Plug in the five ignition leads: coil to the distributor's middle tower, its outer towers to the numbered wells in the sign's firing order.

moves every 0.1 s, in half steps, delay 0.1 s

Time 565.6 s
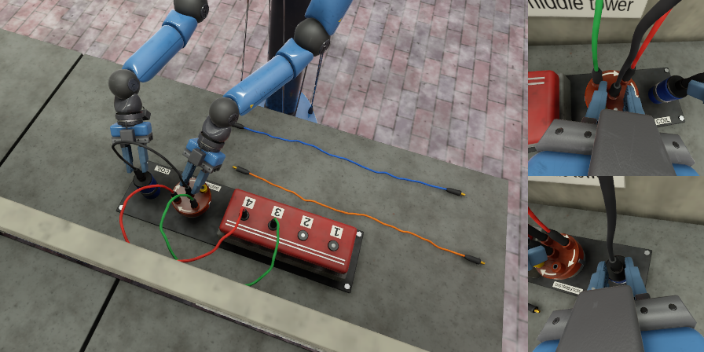C566 R417716353504569428400500495030e452674466 L454716340456566439419500558029e537668431

R499460568514492509500 L544462558504510483500
R499458571520486514500 L546460558509516474500
R495462569525484516500 L548464554510518469500
R496468568527484518510 L554468548512520468511
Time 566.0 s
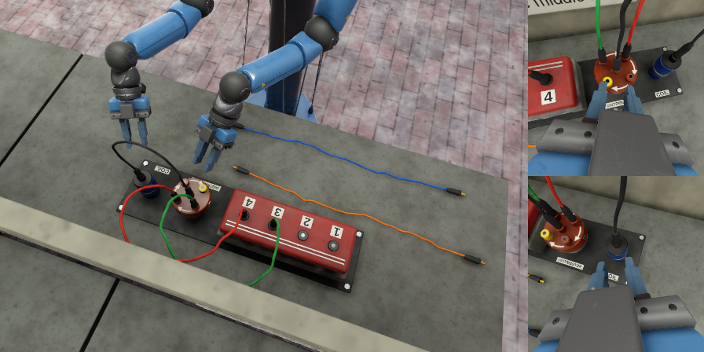C566 R417706369503577436401493487030e455677473 L464706353461574445425509565029e544673438

R498476564527482518500 L564478542513520467500
R499486562527482518500 L576488534510518467500
R500500557527482518500 L591504526510518467500
R503512551527482518500 L601516520513520467500
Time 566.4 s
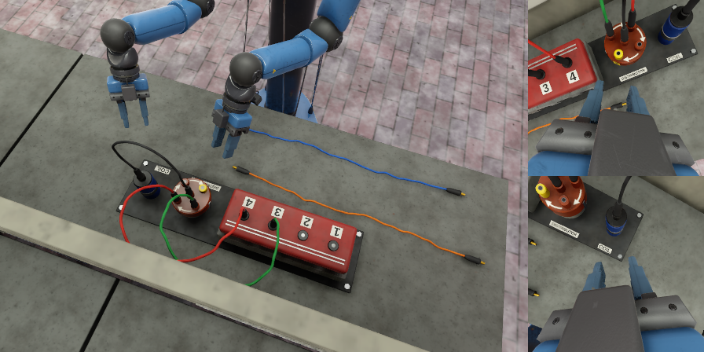C566 R417702381499587451405484474040e455677475 L476701360471584454437519575040e548675441

R502518547527482518500 L604520511513520467500
R501520543527482518500 L606524507512518468500
R501520540527482518500 L603526507510518467500
R501520540527484518500 L599524508512518465500
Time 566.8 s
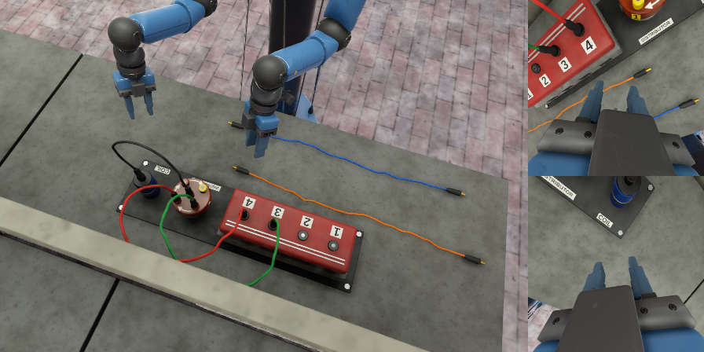C566 R417705392492595469412478457040e457678476 L498705363486592465454526585040e554677442

R501518540524484518500 L595520507512518468500
R501516537523484517500 L592520506510518469500
R501514531522486515500 L580518506510516472500
R501512526518488514500 L563512505508514476500
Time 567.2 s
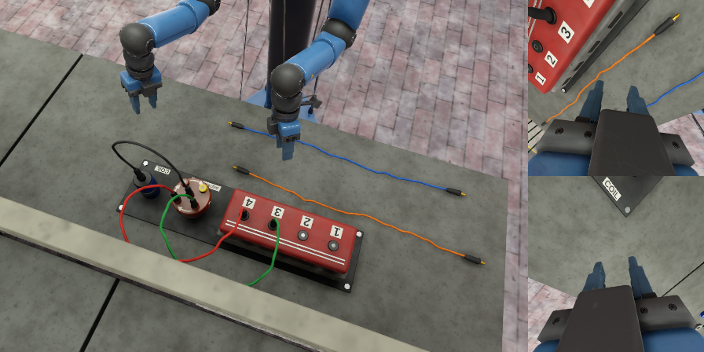C566 R417710401480597487423477440040e459678477 L521710364506596473476528593040e558678444

R499508517512492508500 L544510504505510485500
R498506510507496505500 L525506501502504490500
R500502506503498503500 L511502501
L503500500500500497500
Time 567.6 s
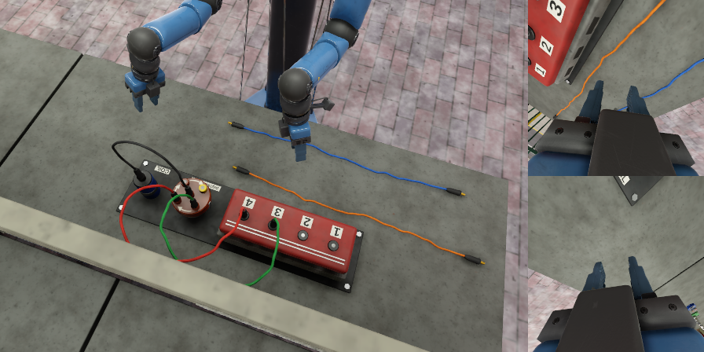C566 R417712404475597494428477434040e460679478 L530712365515596476484527595040e560678445

hold
hold
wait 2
R499500499
hold
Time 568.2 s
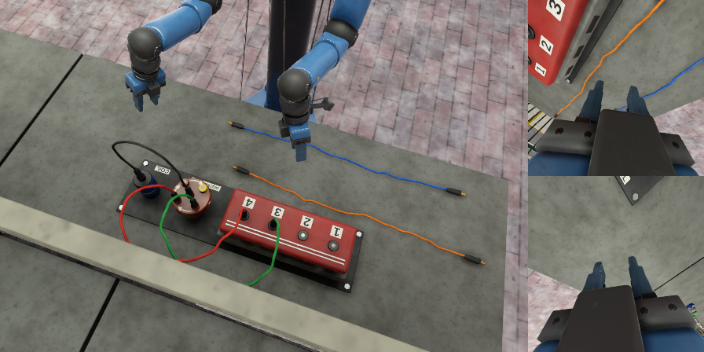C566 R417711404475597494428477434040e461679479 L530712365516596476484527595040e560678445

hold
hold
B500502500
B501508500
B502518500
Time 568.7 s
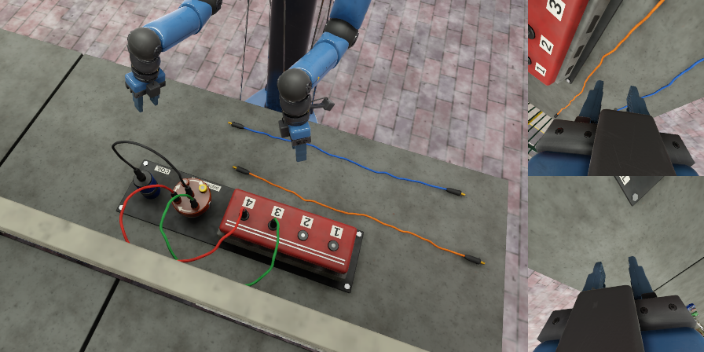C566 R417712404475597494428477434040e461679478 L530711365516596476484527595040e560678445

R506498497 B503527500
B504536500
B505543500
B505549500
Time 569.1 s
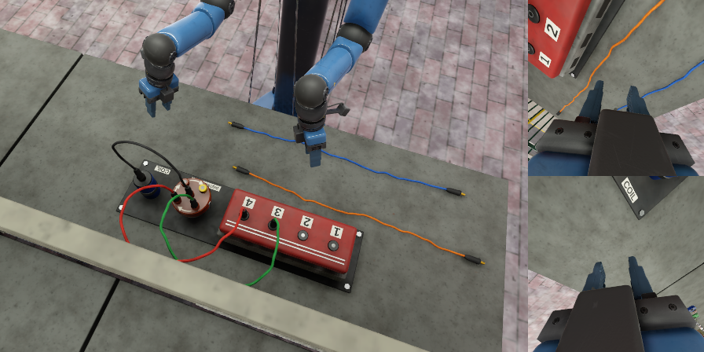C566 R429712399475597494428477434040e471679474 L542711359516596476484527595040e570678440

B505554500
B506558500
B507560500
B507561500
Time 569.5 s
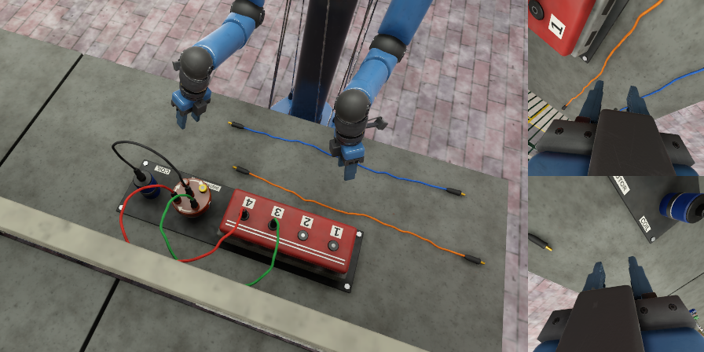C566 R452712389475597494428477434040e493679464 L565711349516596476484527595040e592678431

B507562500
B506562500
B506559500
L500498503 B506554500
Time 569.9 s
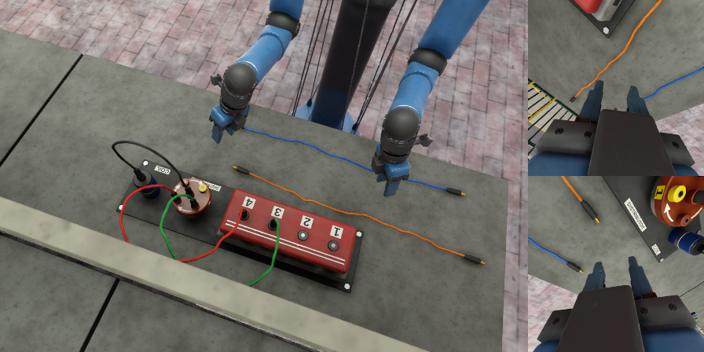C566 R478712377475597494428477434040e518679453 L591712338515596476484527595040e617678419

B506548500
B505542500
B504535500
L496498501500500500500 B503527500
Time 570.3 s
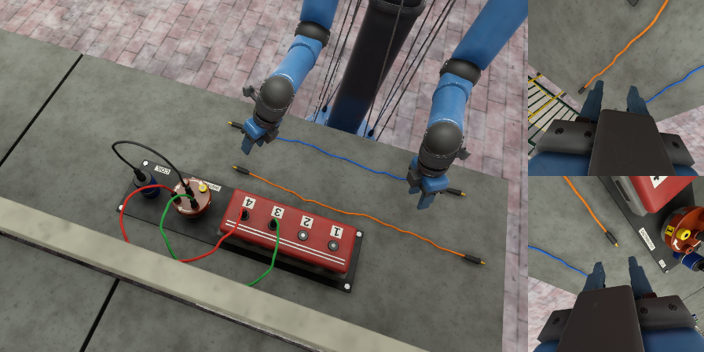C566 R498711368475597494428477434040e539679444 L610712329515596476484526595040e638678410

B502519500
B501510500
hold
hold
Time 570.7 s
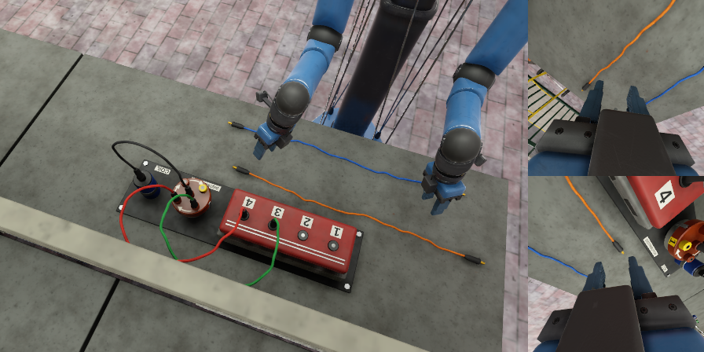C566 R505711365474597494428477434040e547679440 L617712326515596476484526595040e646678407

hold
hold
hold
hold
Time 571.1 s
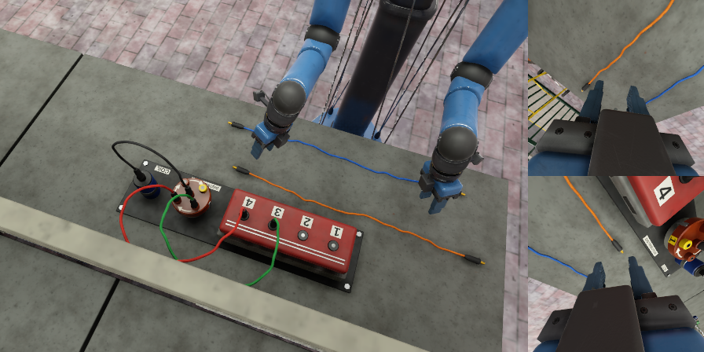C566 R503712366475597494428477434040e547679440 L616711327515596476484527595040e646678407

R501500499501498501500 L509502495500502497500 B500500500
R497504500505496503500 L513504491502504493500
R493510501509494508500 L524508481503508489500
R493514501514492509500 L537514472507510483500
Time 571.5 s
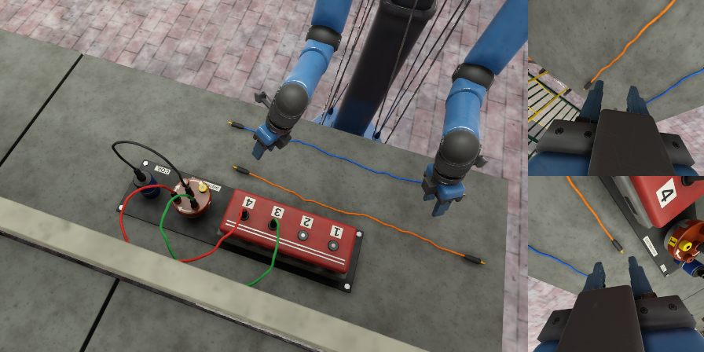C566 R503712366473596496430478432040e547679440 L619712325518595476487526596040e646678406

R493518498519488512500 L552520462507514478500
R493522498522486515500 L562524455509516474500
R493528498523484517500 L566528454510518472500
R490532498524484518500 L563532454509518471500
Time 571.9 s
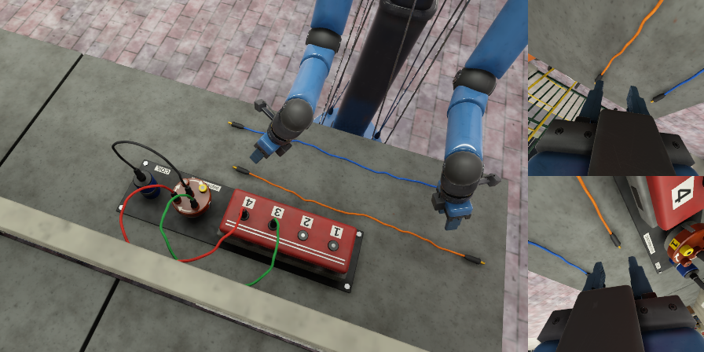C566 R501717366463593507439482423040e547678437 L630717316532592480502521598040e645677401

R489536499524484518500 L562536455509518471500
R490540501524482518500 L560540457509518471500
R492546500523484517500 L555544459509518471500
R493548498522484515500 L550550460509518471500
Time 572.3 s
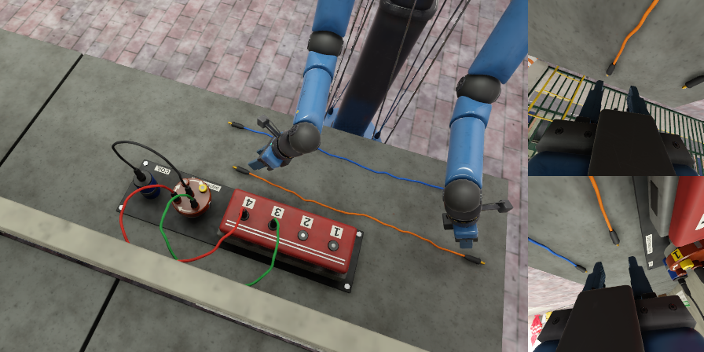C566 R499726366449584519452490413040e547677433 L644726306550585481520511597040e644674393

R494546500520486514500 L543548467507516475500
R496540498515490511500 L534542475504514480500
R497528500509494508500 L521528484502510487500
R499516501507496505500 L512516492502504493500
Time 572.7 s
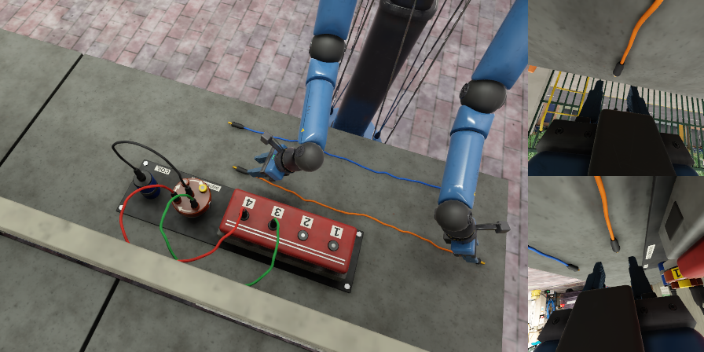C566 R498735365440576525460499408040e548676428 L653736299562576479532501595040e642671385

R500506500 L506508497500502497500
L500502500
hold
hold
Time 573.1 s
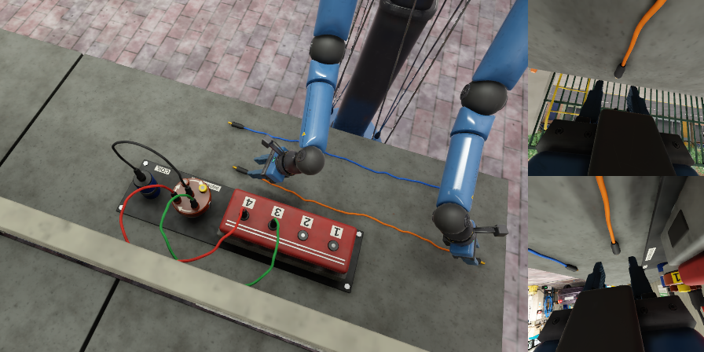C566 R498737365438574526462500408040e548675426 L654737299563575478533500594040e642670384

R494506503 L506504500500502500500
R487512506 L511512501500504500500
R475522511 L520524501500506500500
R465534515497500500500 L527534500500506500500
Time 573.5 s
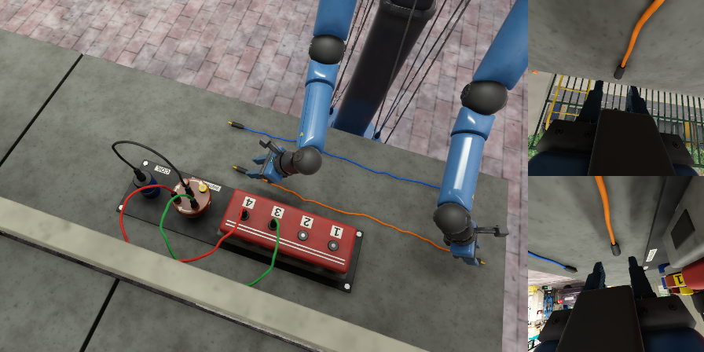C566 R496739366438574526462500408040e547675427 L655739298562575476535500594040e643670384

R464540514 L527540497500504500500
R471542513 L522538494
R480532507 L516528494
R488520505 L510518493
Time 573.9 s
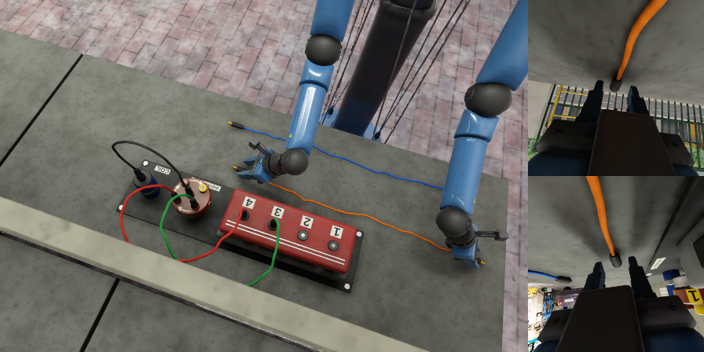C566 R489748369438575525461500408040e545675426 L661748298562575475537500593040e644669382

R494508503
R499502501
hold
R500498500500500500460 L500500503500502500460
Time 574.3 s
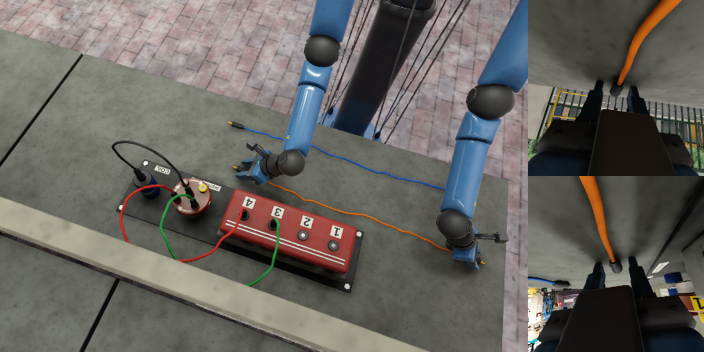C566 R487750369438575525461499408040e544674425 L662749297562575475537500593040e644668380

L500500500
R500500500
L500500500
hold
